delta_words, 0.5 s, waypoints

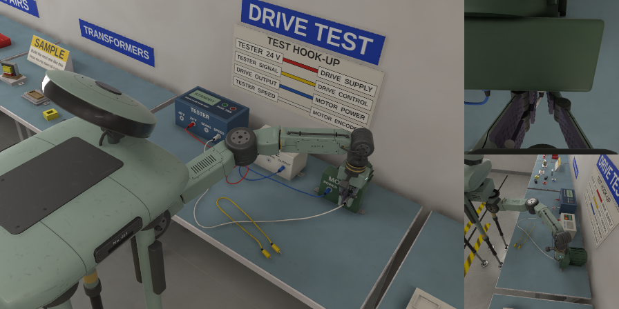R 433 991 1078, 3 100 4, 81 0 -59, 12. Base. Camera 1053, 3 60 80, 100 -5 0

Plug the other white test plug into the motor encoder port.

R left 1 up 1 near 1 tipaway 0 open 11 B500500500
